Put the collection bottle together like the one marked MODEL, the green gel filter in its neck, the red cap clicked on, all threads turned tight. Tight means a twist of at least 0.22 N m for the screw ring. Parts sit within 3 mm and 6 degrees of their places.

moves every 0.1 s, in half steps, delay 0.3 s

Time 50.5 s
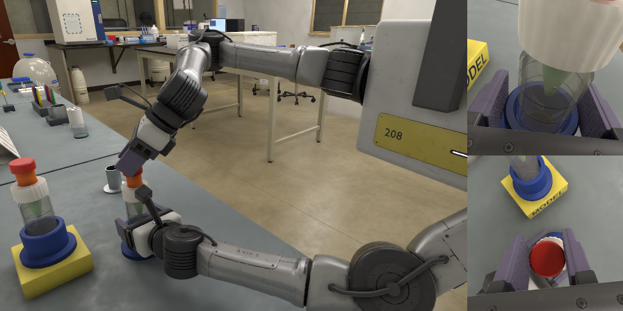C524 R444564386434574487480500598038e480517472 L445598390432513572573500569076e553582330

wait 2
R498516500
R500504500
R500498500
R500494500
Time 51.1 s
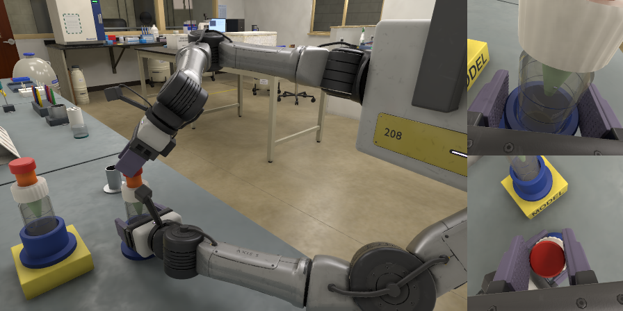C524 R444564386434574487480500598038e480517472 L445598390432513572573500569076e553582330

R500492500
hold
hold
hold
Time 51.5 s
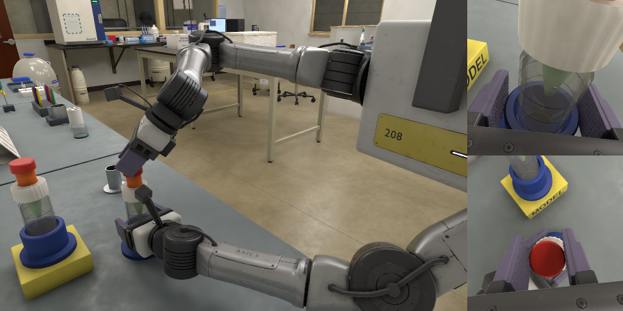C524 R444564386434574487480500598038e480517472 L445598390432513572573500569076e553582330

hold
R500498500 L500504498500500500518
R500502500500500500532
L500502500
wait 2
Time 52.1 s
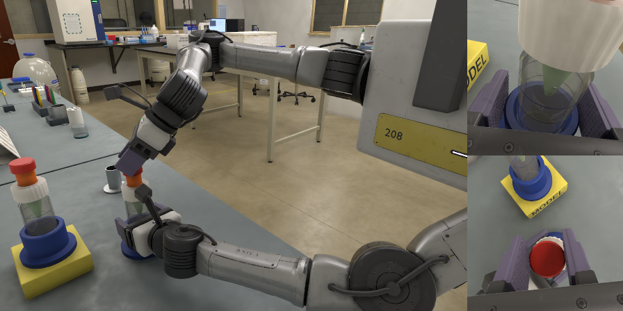C524 R444564386434574487480500598038e480517472 L445598390432513572573500569076e553582330

L500500500
hold
hold
hold
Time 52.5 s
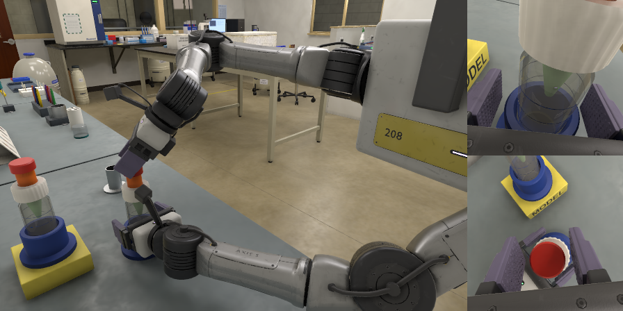C524 R444564386434574487480500598056e480517472 L445598390432513572573500569093e553582330

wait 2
R502498500 L503500496
R506488501 L514498482
R516476501 L529496465
R540460505e508478512 L546490448
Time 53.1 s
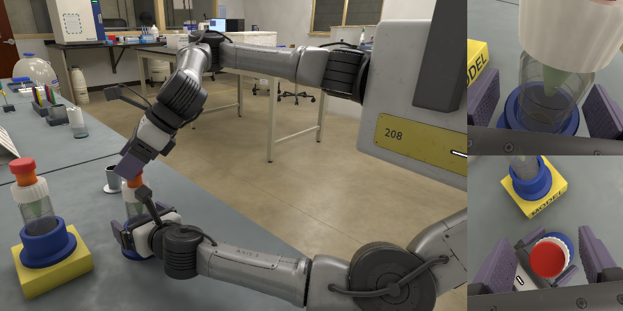C524 R444564386434574487480500598070e480517472 L445598390432513572573500569094e553582330

R559450509 L558484440
R561450511 L555482445
R553460510 L543484457
R541472508 L528488471
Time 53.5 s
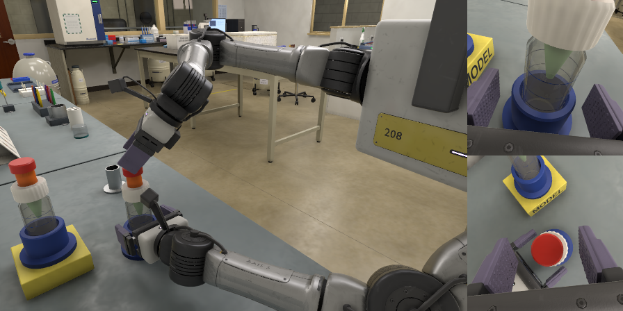C524 R448559387434574487480500598070e481515474 L450597383432513572573500569094e557585319

R527482507 L518492481
R513490505 L510494490
hold
hold
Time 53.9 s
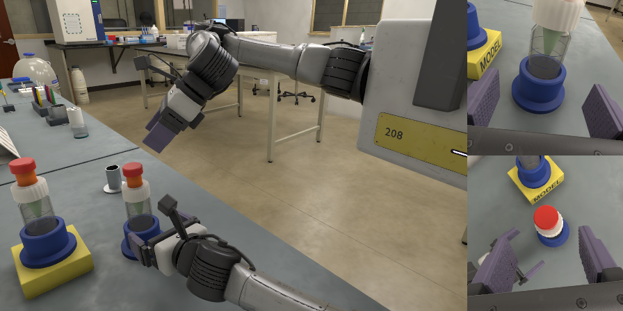C524 R459550389434574487480500598070e482512476 L460594374432513572573500569094e563585302

hold
hold
hold
hold
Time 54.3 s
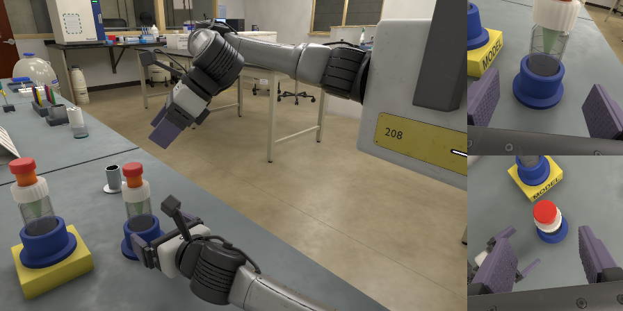C524 R461549389434574487480500598070e483511476 L461593372432513572573500569094e564585300

hold
hold
hold
hold
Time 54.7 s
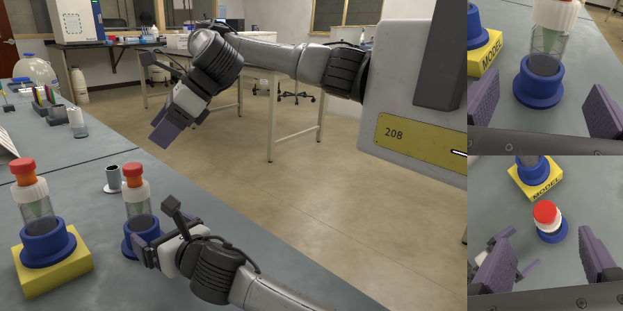C524 R461549389434574487480500598070e483511476 L461593372432513572573500569094e564585300

hold
hold
hold
hold
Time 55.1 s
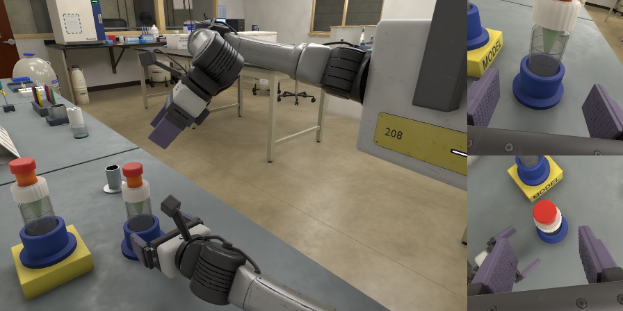C524 R461549389434574487480500598070e483511476 L461593372432513572573500569094e564585300

done
